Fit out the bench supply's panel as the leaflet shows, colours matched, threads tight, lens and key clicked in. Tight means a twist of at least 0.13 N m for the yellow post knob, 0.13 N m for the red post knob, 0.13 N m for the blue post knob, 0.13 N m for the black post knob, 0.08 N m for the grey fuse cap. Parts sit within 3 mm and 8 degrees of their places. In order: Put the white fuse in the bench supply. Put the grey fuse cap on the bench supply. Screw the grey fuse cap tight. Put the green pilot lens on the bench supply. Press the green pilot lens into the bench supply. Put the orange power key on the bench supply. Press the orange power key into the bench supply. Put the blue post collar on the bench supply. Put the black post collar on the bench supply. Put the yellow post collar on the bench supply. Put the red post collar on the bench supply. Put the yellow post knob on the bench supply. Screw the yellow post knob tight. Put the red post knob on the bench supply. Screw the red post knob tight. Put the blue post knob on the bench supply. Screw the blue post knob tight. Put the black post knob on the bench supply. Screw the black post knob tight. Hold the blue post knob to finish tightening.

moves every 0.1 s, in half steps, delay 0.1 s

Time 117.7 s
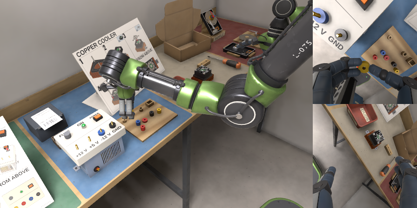C539 R587633477455581538479449583126t500425646i512574647m488574647e671604416 L465642410500600497508503600013t500516628i512486630m488485631e545594364

L396478402496482500500
L393482401496482500500
L394486403496482501500
L397488405496480501500
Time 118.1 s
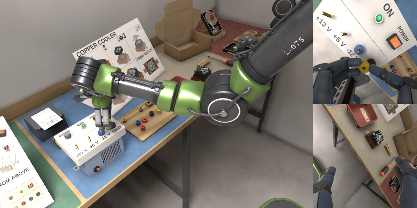C539 R587633476455581538479449583126t500425646i512574647m488574647e671604416 L448639395501600495498505600013t500516628i512486630m488485631e533588361

L407490413496480501500
L419492423496480501500
L435494435496482501500
L453496454498484501500
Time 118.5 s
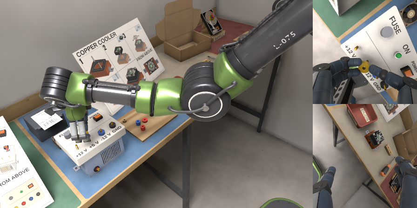C539 R587633476455581538479449583126t500425646i512574647m488574647e671604416 L434639382501600493487507599013t500516628i512486630m488485631e522580357

L468498470498486501500
hold
L494500491
hold
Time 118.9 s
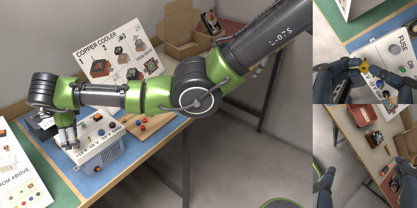C539 R587633476455581538479449583126t500425646i512574647m488574647e671604416 L430639378502600493481508598013t500516628i512486630m488485631e518577356

hold
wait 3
L504496500t500497500
L505496502
hold
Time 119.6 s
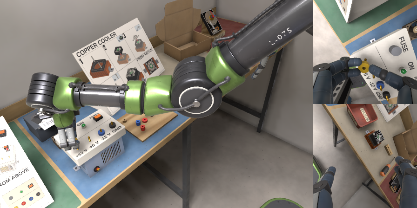C539 R587633476455581538479449583126t500425646i512574647m488574647e671604416 L430639378502600492481508598013t500516629i512486630m488485631e519577356

hold
hold
hold
L504498499503500501500
L503500497510500503500
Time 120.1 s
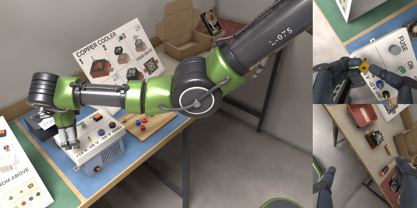C539 R587633476455581538479449583126t500425646i512574647m488574647e671604416 L430639378502600493481508598014t500516629i512486630m488485631e519577356

L503504497512500502500
L503508497
L504510499506500500500
L504510499
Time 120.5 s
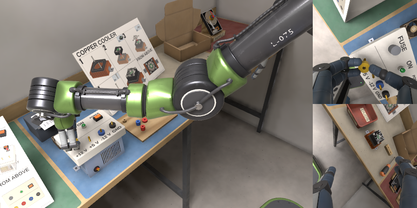C539 R587633476455581538479449583126t500425646i512574647m488574647e671604416 L430640378501600498481503598014t500516629i512486630m488485631e519578355

L504508499
L504506500
L504506500
L504508500
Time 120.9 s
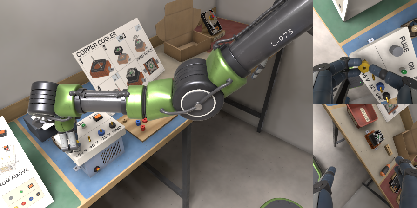C539 R587633477455581538479449583126t500425646i512574647m488574647e671604416 L430642378501600498481502598014t500516629i512486630m488485631e519578355

L502510499
L502512499
L502512499
L504512499
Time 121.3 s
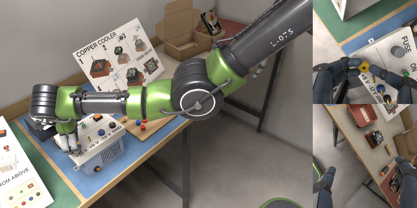C539 R587633476455581538479449583126t500425646i512574647m488574647e671604416 L430644378501600498481502598014t500516629i512486630m488485631e519577355

L504512500
L504512500
L503510501
L502504499
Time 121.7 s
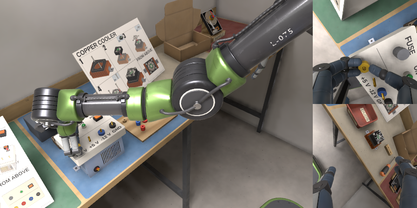C539 R587633476455581538479449583126t500425646i512574647m488574647e671604416 L430646378501600498481502598014t500516629i512486630m488485631e518577355

L502500499
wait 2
Lt500498499i500501500m500502499
Lt500499500i500501500m500501500
Lt500502500i500498500m500498500
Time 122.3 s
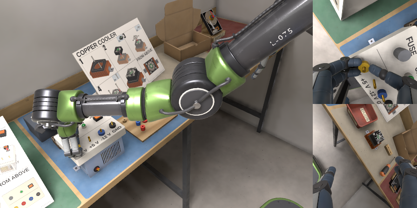C539 R587633476455581538479449583126t500425646i512574647m488574647e671604416 L430647378501600498481502598014t500516629i512486630m488485631e518577355

Lt500503500i500497500m500497500
Lt500504500i500496500m500496500
L504496499t500504500i500496500m500496500
Li500496500
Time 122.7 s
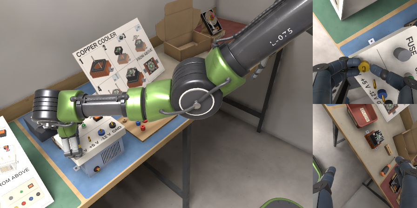C539 R587633476455581538479449583126t500425646i512574647m488574647e671604416 L430647378501600498481502598020t500519629i512483631m488482631e518577355

hold
hold
hold
L503494501
L503488501
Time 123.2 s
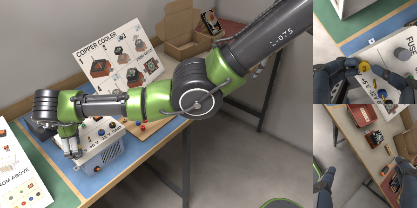C539 R587633476455581538479449583126t500425646i512574647m488574647e671604416 L430646378501600498481502598025t500522629i512479631m488480631e518577355

L503476501
L504460499
L513456512500498500500
L532466532500494500500
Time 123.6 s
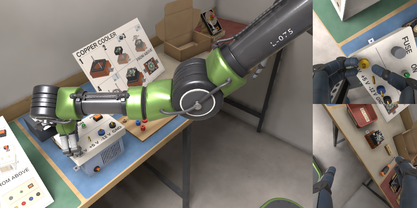C539 R587633476455581538479449583126t500425646i512574647m488574647e671604416 L430642378501600498481502598025t500522629i512479631m488480631e519578355

L554482560500490500500
L572494583500484500500
L586498601501482502500
L594498611501480502500
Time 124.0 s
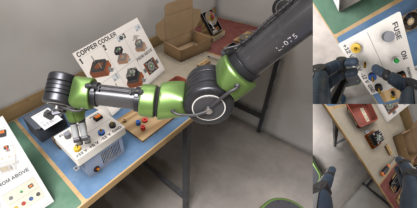C539 R587633476455581538479449583126t500425646i512574647m488574647e671604416 L439640389501600498474502597025t500522629i512479631m488480631e529586359

L600498615501480502500
L601498617500478500500
L601502617502478499500
L601506617502478499500
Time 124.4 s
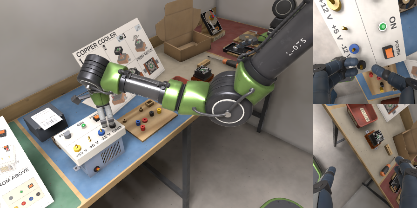C539 R587633477455581538479449583126t500425646i512574647m488574647e671604416 L452640405501600498465502594025t500522629i512479631m488480631e539592363

L600516615503480501500
L597530614501480502500
L589554604501480502500
L580578593503478501500
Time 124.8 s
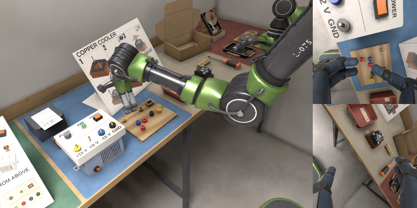C539 R587633477455581538479449583126t500425646i512574647m488574647e671604416 L469644425500600499453501588025t500522629i512479631m488480631e552597368

L564596573503478501500
L546600550503478501500
L529592529501480502500
L517576515501484502500
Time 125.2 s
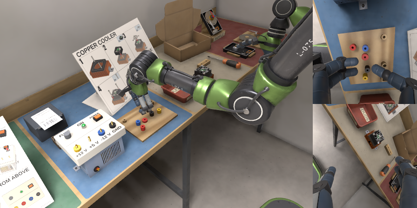C539 R587633477455581538479449583126t500425646i512574647m488574647e671604416 L477659435500600499443501582025t500522629i512479631m488480631e557598370

L509552505501488502500
L503530501
L502512499
hold
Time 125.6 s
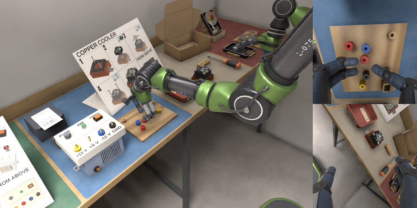C539 R587633477455581538479449583126t500425646i512574647m488574647e671604416 L478666436500600500439500579025t500522629i512479631m488480631e557598370

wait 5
L499498498
hold
hold
L502498499
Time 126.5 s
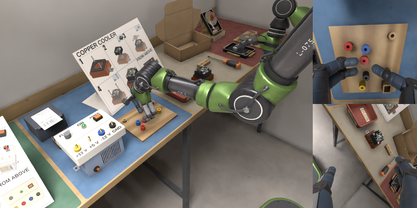C539 R587633477455581538479449583126t500425646i512574647m488574647e671604416 L478667436500600500439500579025t500522629i512479631m488480631e557598370

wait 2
L504506499
L504516499
L504526499
L502530499
L502528499
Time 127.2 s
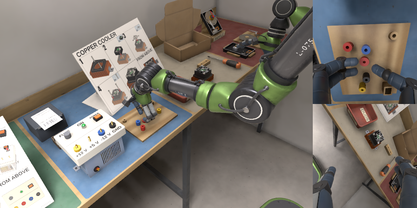C539 R587633477455581538479449583126t500425646i512574647m488574647e671604416 L478669436500600500439500579025t500522629i512479631m488480631e557598371

L502524499
L502518499
L502512499
L502506499
